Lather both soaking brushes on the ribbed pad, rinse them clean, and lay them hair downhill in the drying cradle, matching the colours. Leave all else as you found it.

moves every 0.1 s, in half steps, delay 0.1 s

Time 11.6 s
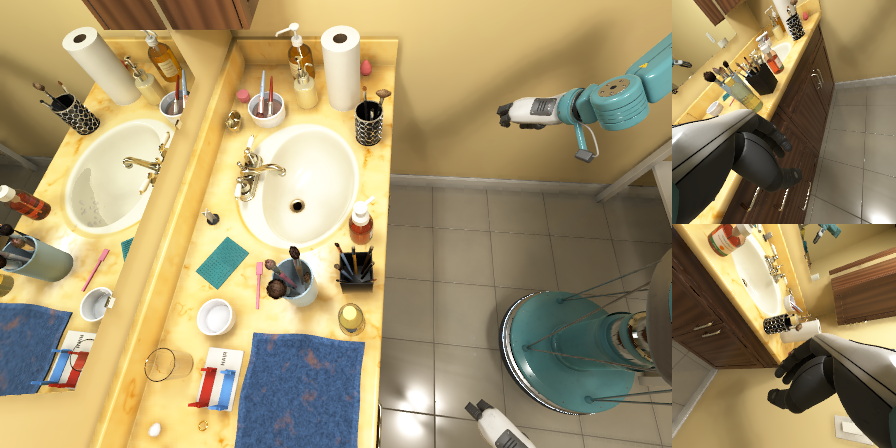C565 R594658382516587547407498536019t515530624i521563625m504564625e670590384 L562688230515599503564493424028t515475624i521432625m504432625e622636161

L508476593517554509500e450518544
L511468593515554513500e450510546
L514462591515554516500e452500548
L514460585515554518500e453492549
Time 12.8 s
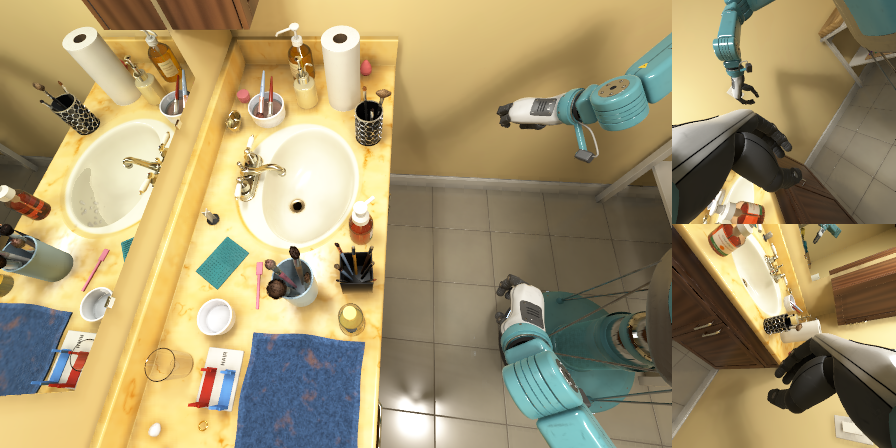C565 R594658382516587547407498536019t515530624i521563625m504564625e670590384 L570664280495597523458518411028t515475624i521432625m504432625e596629190

L510466530504526516500e490462527
L508468526501522516500e493466524
L507474521501520513500e494470523
L506478517503516511500e496472518
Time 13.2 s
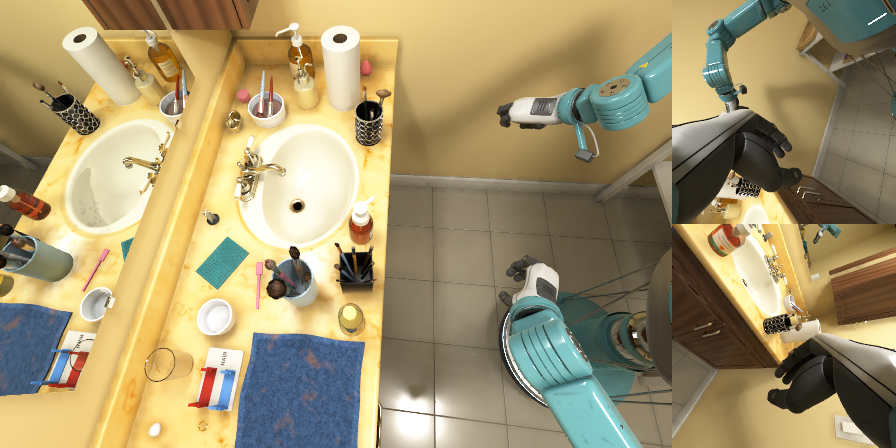C565 R594657382516587547407498536019t515530624i521563625m504564625e670590384 L571657287488596527439514422028t515475624i521432625m504432625e593621196

L504482513501512510500e497478514
L503486509501510507500e499484510
L503492506
L501496501500502503500
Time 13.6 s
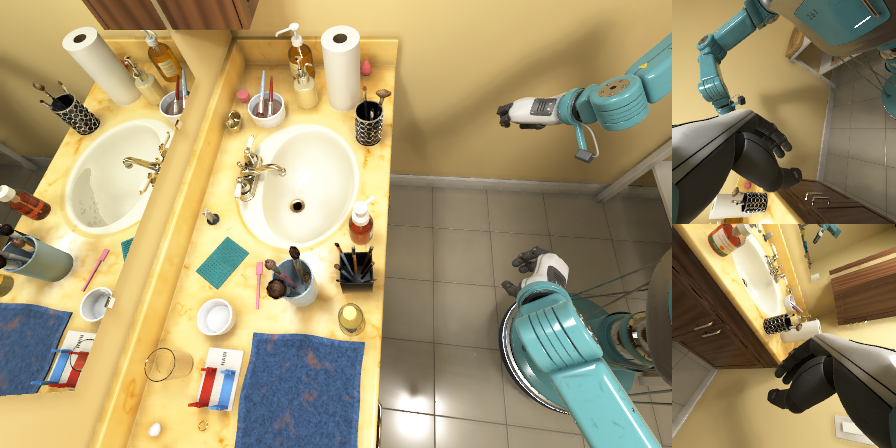C565 R594658382516587547407498536019t515530624i521563625m504564625e670590384 L572653290484594529430510429028t515475624i521432625m504432625e593616199

hold
L500500500500500500500
hold
hold
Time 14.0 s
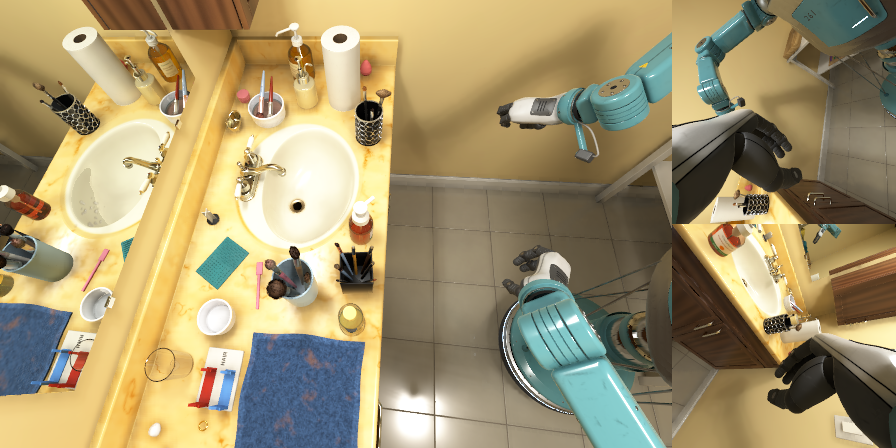C565 R595658382516587547407498536019t515530624i521563625m504564625e670590384 L572652291483594530429509430028t515475624i521432625m504432625e593616199

B501499500
B506497502
B513494504
B519491505
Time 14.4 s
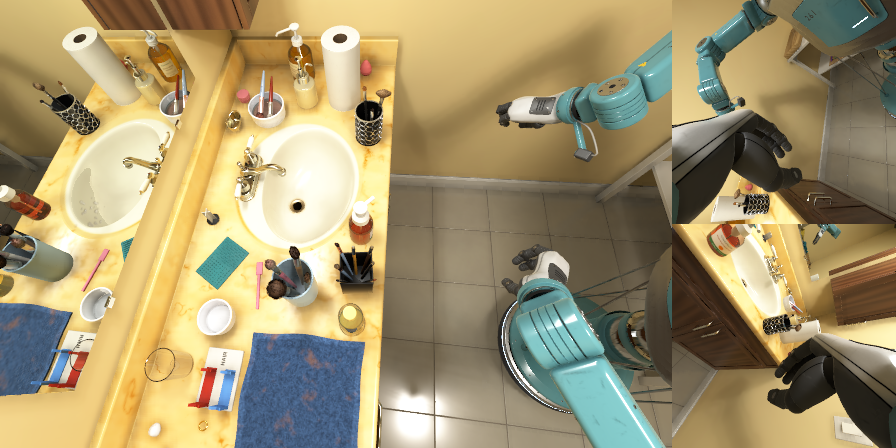C565 R593657383516587547407497536019t515530624i521563625m504564625e669590385 L571652291483594530430509430028t515475624i521432625m504432625e592616200

B525488506
B532486508
B537483510
B542481512
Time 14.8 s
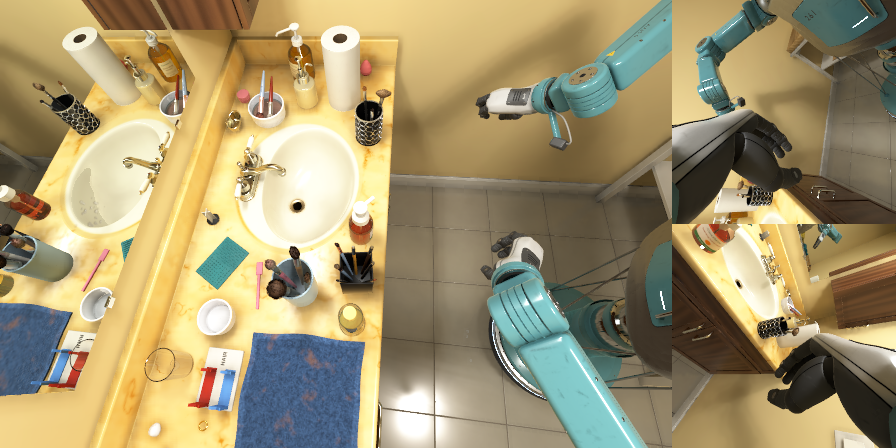C565 R582657390515587547406497534019t515530624i521563625m504564625e659590393 L562652299482594529431509428028t515475624i521432625m504432625e586616207

B547479513
B551477514
B555475515
B558473516
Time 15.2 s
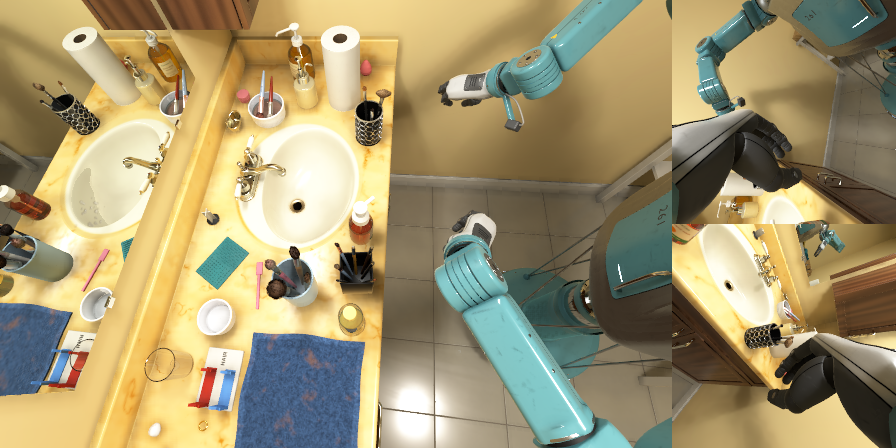C565 R561657403513587548405498530019t515530624i521563625m504564625e640590408 L545652310481594529434510425028t515475624i521432625m504432625e573616219

B560472516
B562472517
B564472517
B564471517
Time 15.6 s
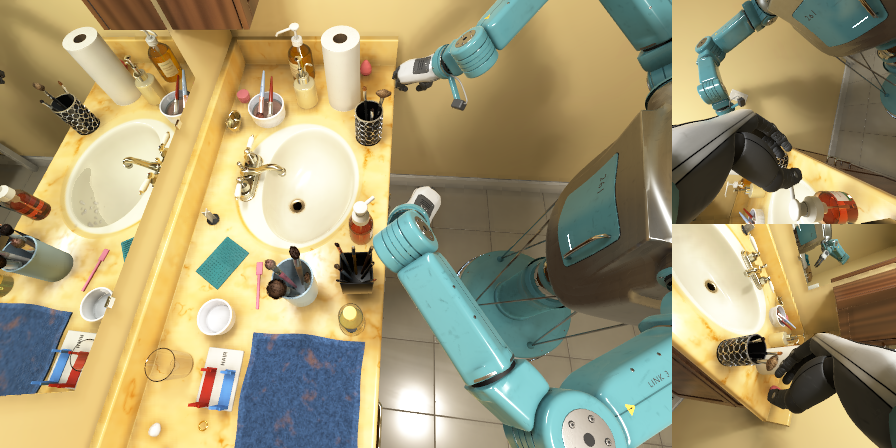C565 R534657418510587548403498525019t515530624i521563625m504564625e613590426 L523652324480594527438509422028t515475624i521432625m504432625e557616234

B564471517
B563472517
B562472517
B560473517
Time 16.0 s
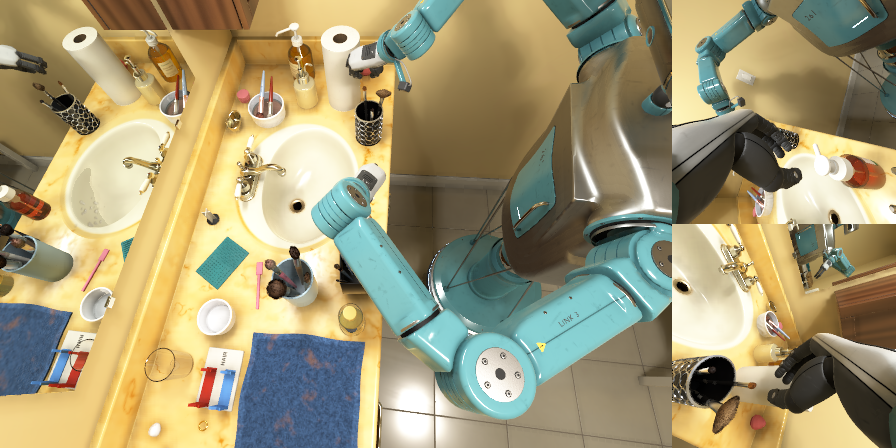C565 R506658432508587548402498520019t515530624i521563625m504564625e584590444 L500652338478594526442509419028t515475624i521432625m504432625e538616249

B557474516
B553476514
B549478513
B545480512
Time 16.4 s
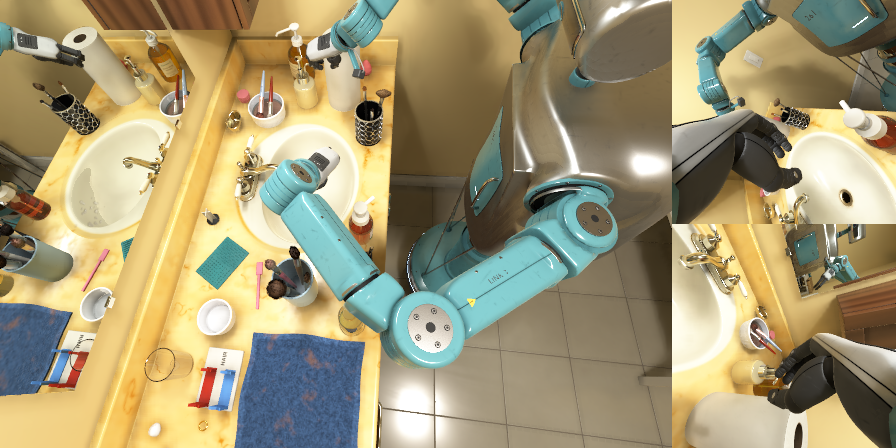C565 R480658442506587549401498515019t515530624i521563625m504564625e557590459 L478652348477594525446510416028t515475624i521432625m504432625e520616262

B540481511
B534484510
B529487508
B523489506
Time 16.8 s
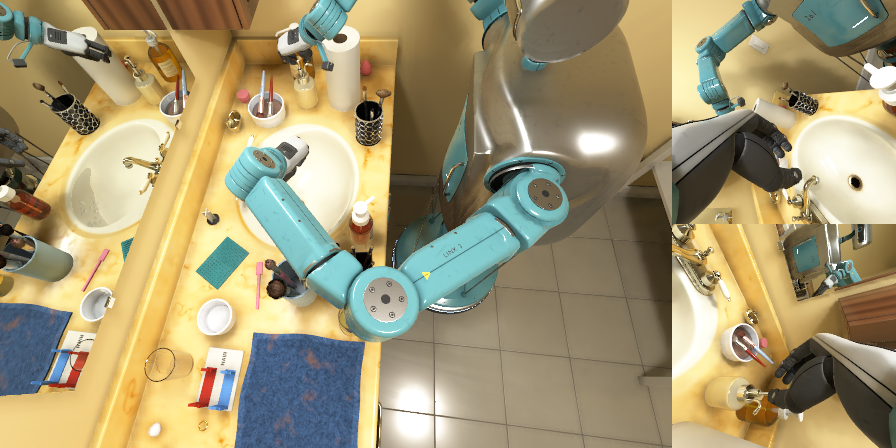C565 R462658449504587549401498512019t515530624i521563625m504564625e537590469 L463652355476594524449509414028t515475624i521432625m504432625e507616271

B516492504
B510495503
hold
hold
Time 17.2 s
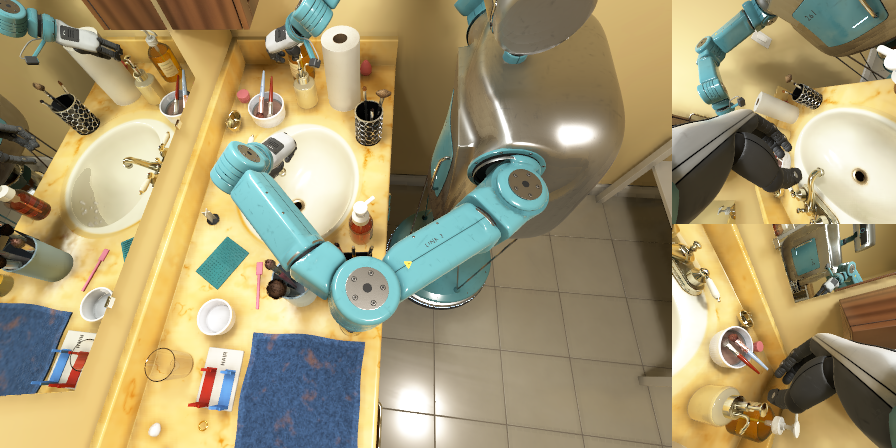C565 R455658452503587549401498511019t515530624i521563625m504564625e528590473 L458652358476594524450509414028t515475624i521432625m504432625e502616275

hold
hold
hold
hold
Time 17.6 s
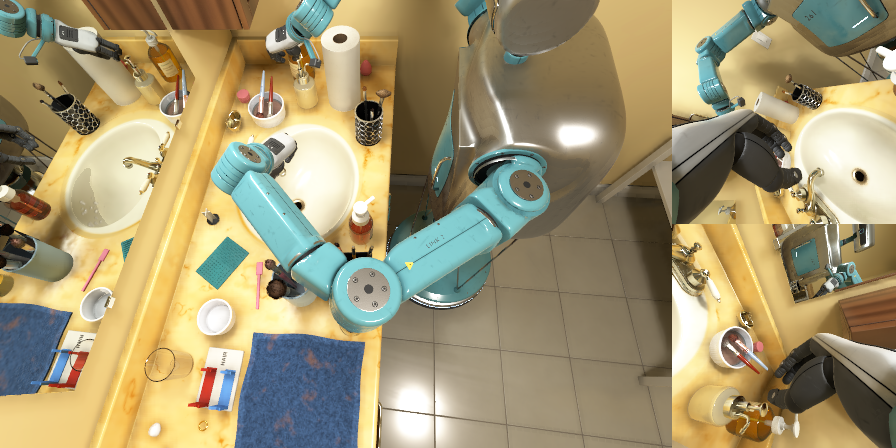C565 R456658451503587549401498511019t515530624i521563625m504564625e528590473 L458652357476594524450510414028t515475624i521432625m504432625e502616274

hold
R470522513501500501500e483534506
R438546528e466558500
R413566540501502504500e458572491
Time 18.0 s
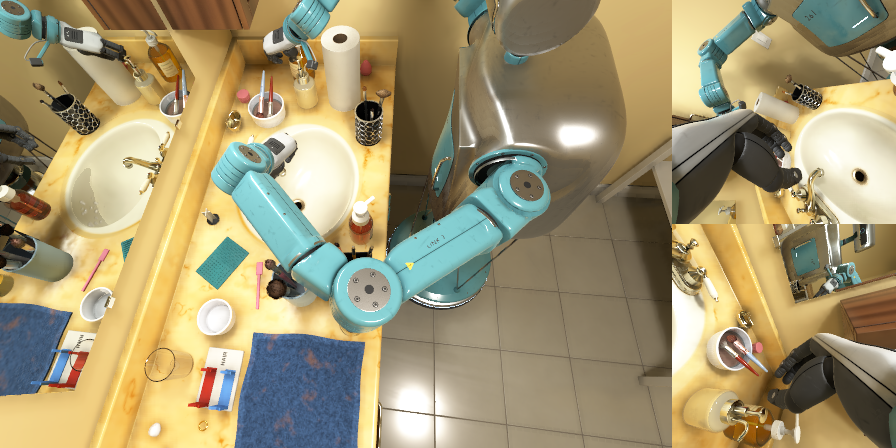C565 R451661453503587549401497511019t515530624i521563625m504564625e527593473 L458652357476594524450509414028t515475624i521432625m504432625e502616274

R404572542503502506500e453582481
R404578545503502506500
R409580548503500506500
R436572546
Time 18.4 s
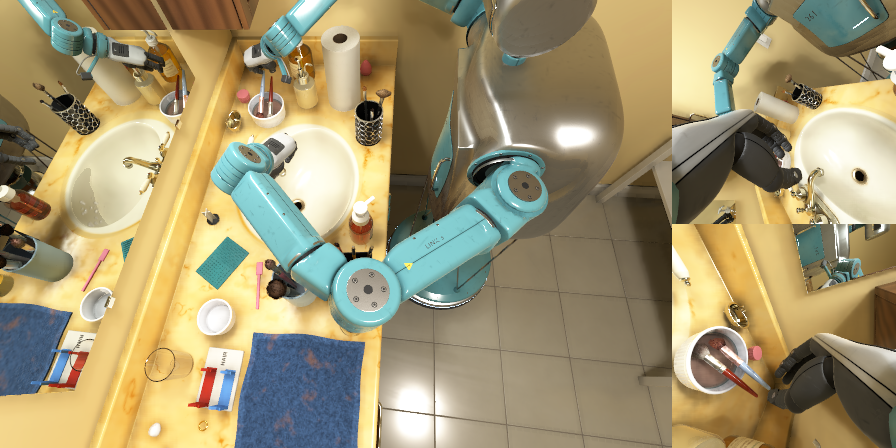C565 R432676462502586551401495513019t515530624i521563625m504564625e517610469 L458652357476594524450509414028t515475624i521432625m504432625e501616274

R466562539
R486536523
R496514507
R500502500501500501500
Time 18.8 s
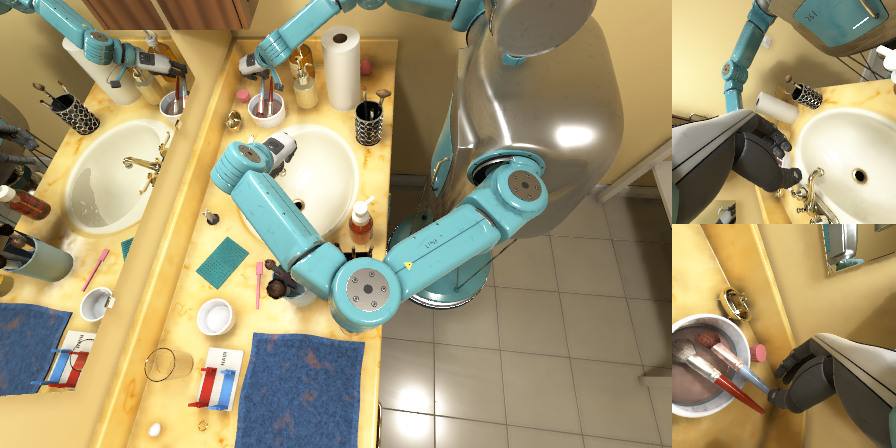C565 R425687469501586551401494512019t515530624i521563625m504564625e513621465 L458652357476594524450509414028t515475624i521432625m504432625e501616274

R500500500
hold
hold
R499506504499502499500
R497512508497502497500
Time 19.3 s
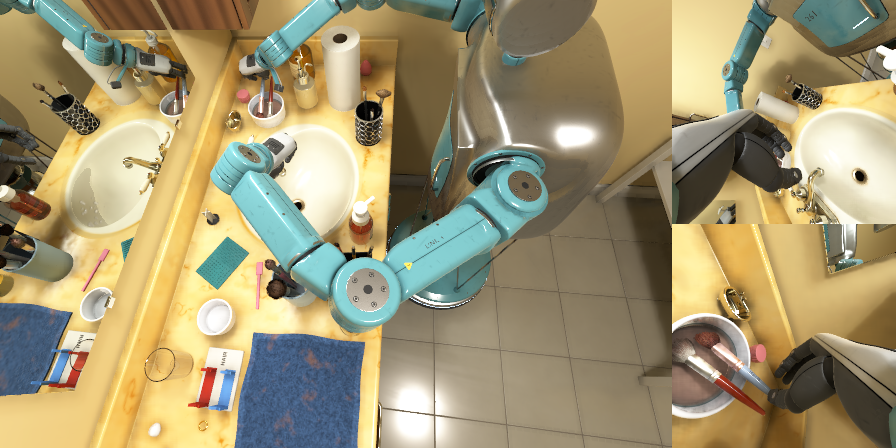C565 R425687469500586552401493512019t515530624i521563625m504564625e513622465 L458652357476594524450510414028t515475624i521432625m504432625e501616274

R497518511497502497500
R500520511
R501520513
R501516513
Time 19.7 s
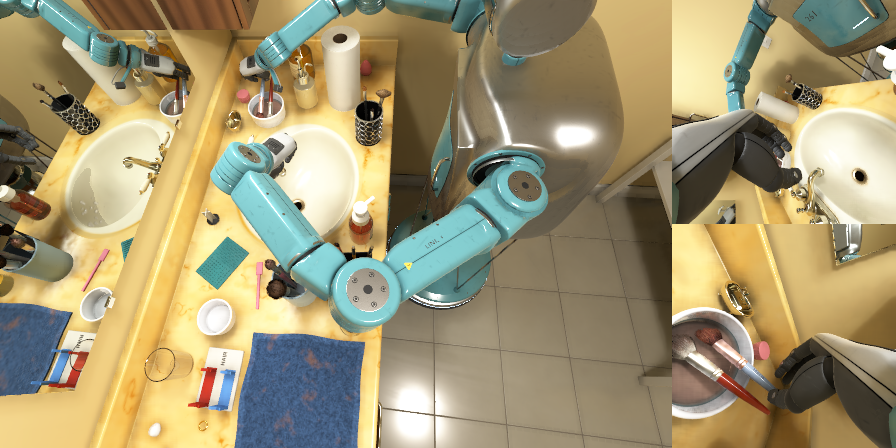C565 R424690471503586550401495514019t515530624i521563625m504564625e513624465 L458652357476594524450510414028t515475624i521432625m504432625e501616274

R501514510
R500512506
R500506503e497500494
hold
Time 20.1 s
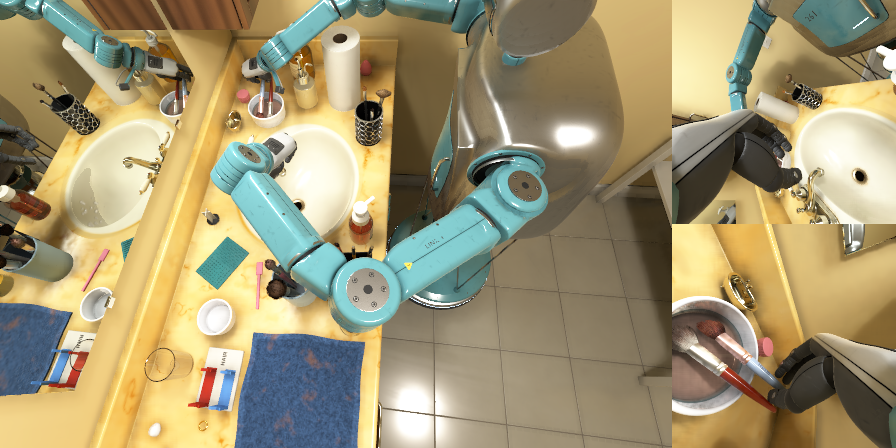C565 R425693473503586550401495514019t515530624i521563625m504564625e513626465 L458652357476594524450510414028t515475624i521432625m504432625e501616274

R500498500
hold
hold
hold
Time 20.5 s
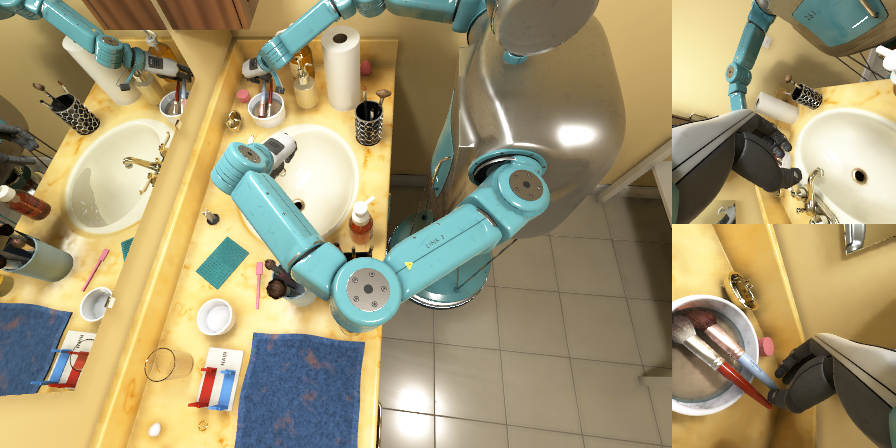C565 R425694473503586550401495514019t515530624i521563625m504564625e513626465 L458652357476594524450510414028t515475624i521432625m504432625e502616274

hold
hold
R500502500496500496500
R499504499489498491500
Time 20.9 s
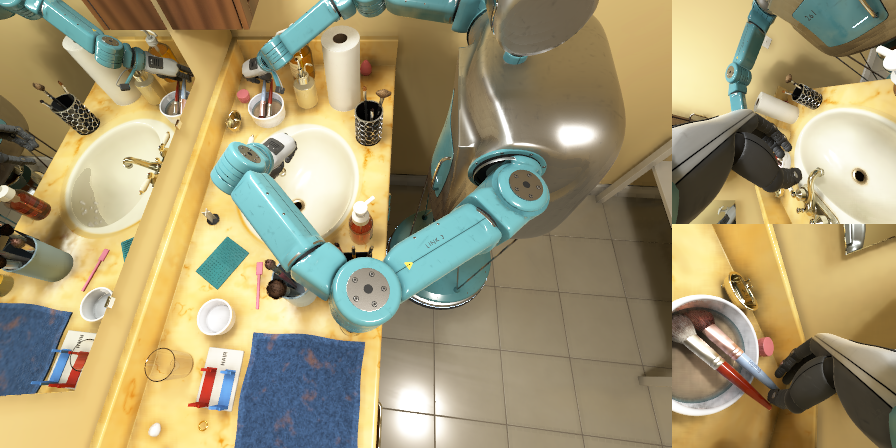C565 R425694473502586550401495514019t515530624i521563625m504564625e513626465 L458652357476594524450510414028t515475624i521432625m504432625e502616274

R497506497486498491500
R499508499486498491500
R500508497486498489500
R499506499486496489500
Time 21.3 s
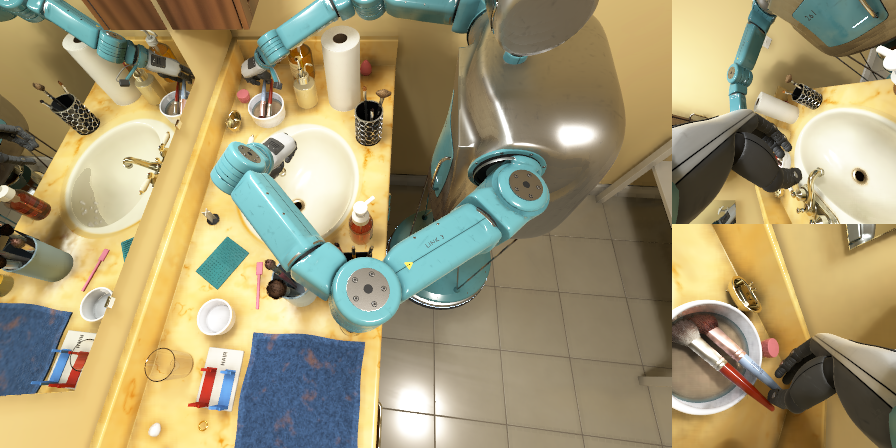C565 R424695472507590543401502513019t515530624i521563625m504564625e513628464 L458652357476594524450510414028t515475624i521432625m504432625e502616274

R497504497486496491500
R499504499487498493500
R499502499
R500502500497500497500
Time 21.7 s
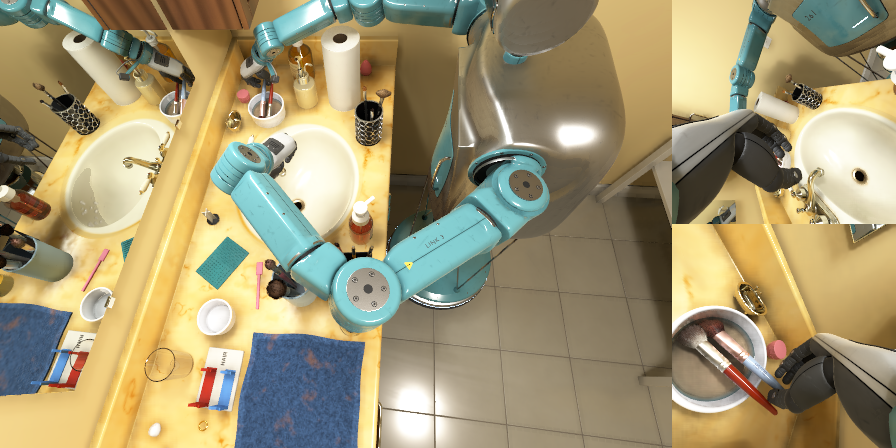C565 R424696472513593534401510510019t515530624i521563625m504564625e512630462 L458652357476594524450509414028t515475624i521432625m504432625e502616274

hold
hold
hold
R504500499t500505500i500495500m500495500
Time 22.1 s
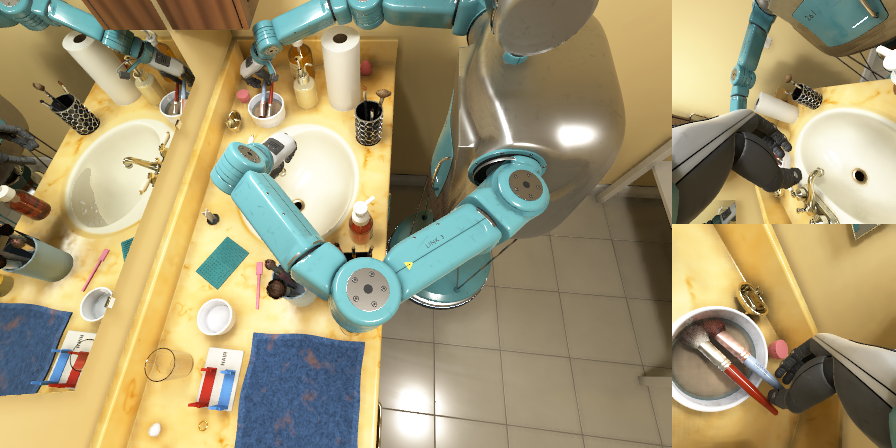C565 R424696472514594532401512510019t515530624i521563625m504564625e512631461 L458652357476594524450510414028t515475624i521432625m504432625e502616274

R507500499
Rt500505500i500495500m500495500
Rt500504500i500494500m500495500
Rt500502500i500496500m500495500
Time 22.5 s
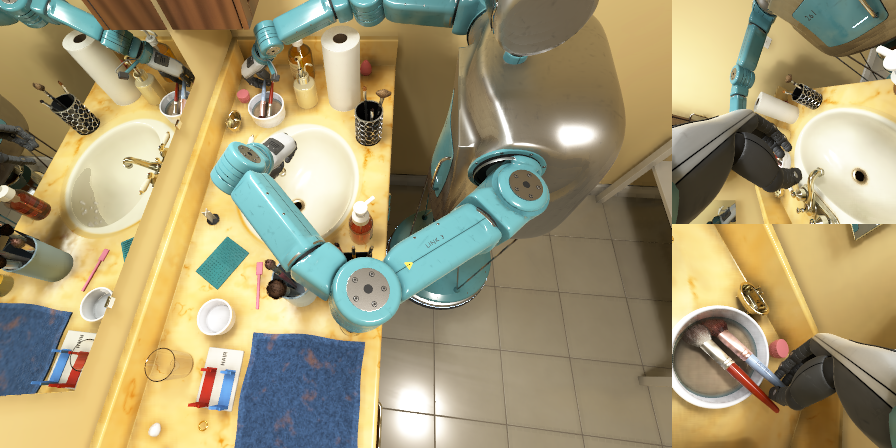C565 R425696471514594532401512510010t515534624i521559626m504559625e512630463 L458652357476594524450510414028t515475624i521432625m504432625e502616274

Rt500499500i500500499m500495500
Rm500497500
Rt501509497i500493498m500499499
Rt501517495i499488497m500498498
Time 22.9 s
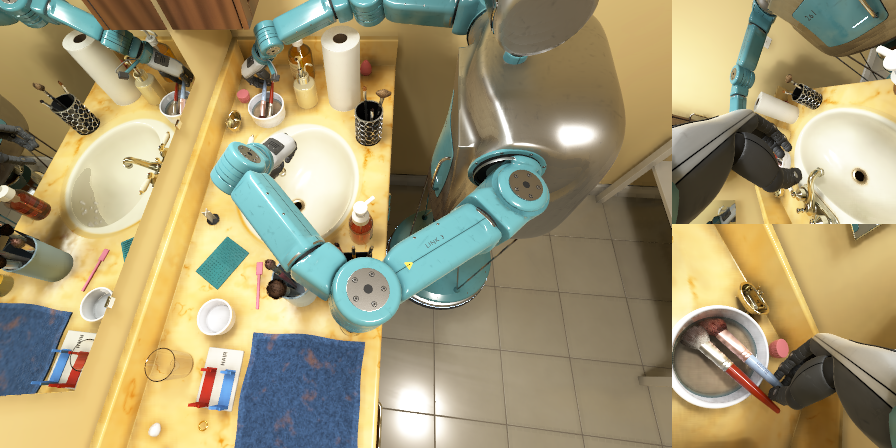C565 R425696471514594532401512510009t515533625i521558625m504555626e512630463 L458652357476594524450510414028t515475624i521432625m504432625e502616274

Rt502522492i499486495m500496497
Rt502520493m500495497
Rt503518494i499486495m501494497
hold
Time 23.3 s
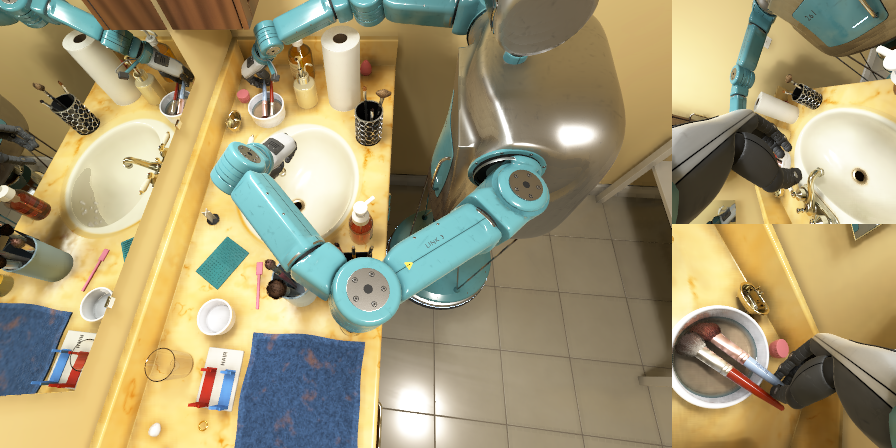C565 R425696471514594532401512510004t515536624i521556625m504555625e512630463 L458652357476594524450510414028t515475624i521432625m504432625e502616274

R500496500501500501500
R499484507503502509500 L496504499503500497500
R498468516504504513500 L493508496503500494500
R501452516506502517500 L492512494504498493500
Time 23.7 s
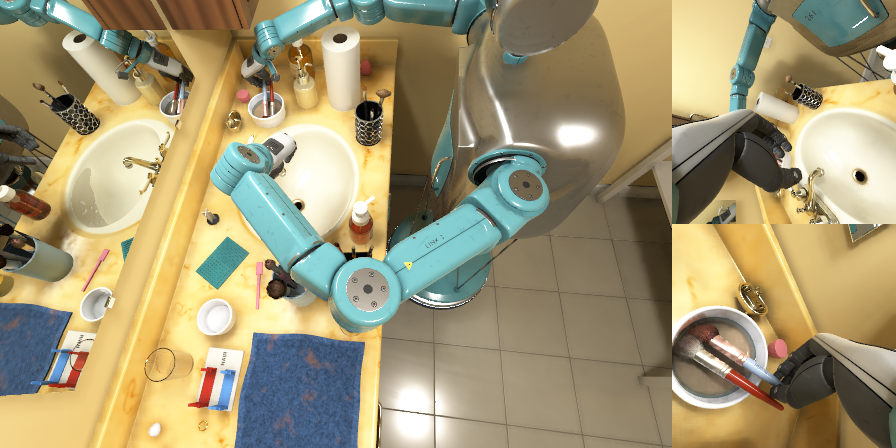C565 R425695472512593533401509510005t515536624i522555626m505555625e513629465 L458652357477594525450511414028t515475624i521432625m504432625e501616275

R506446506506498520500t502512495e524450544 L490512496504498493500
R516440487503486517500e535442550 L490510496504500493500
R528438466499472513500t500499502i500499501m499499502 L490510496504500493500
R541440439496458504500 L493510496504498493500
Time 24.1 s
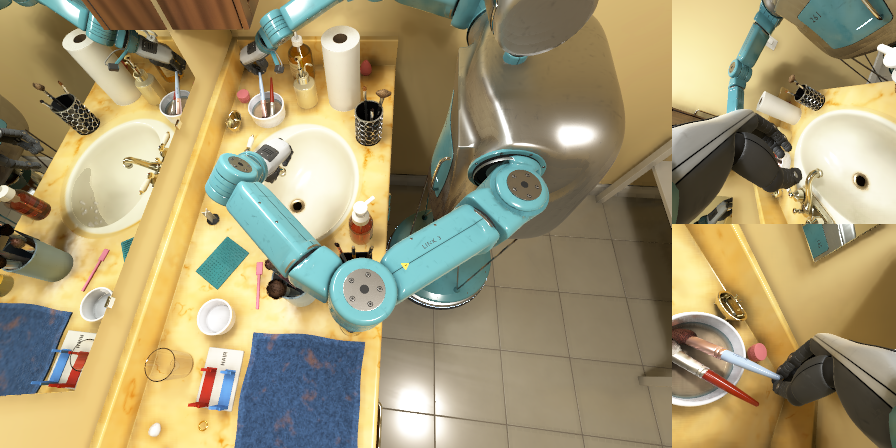C565 R426684473499593537400496507000t515544622i521550624m505551623e518619474 L456655356482594528452516414028t515475624i521432625m504432625e501619275

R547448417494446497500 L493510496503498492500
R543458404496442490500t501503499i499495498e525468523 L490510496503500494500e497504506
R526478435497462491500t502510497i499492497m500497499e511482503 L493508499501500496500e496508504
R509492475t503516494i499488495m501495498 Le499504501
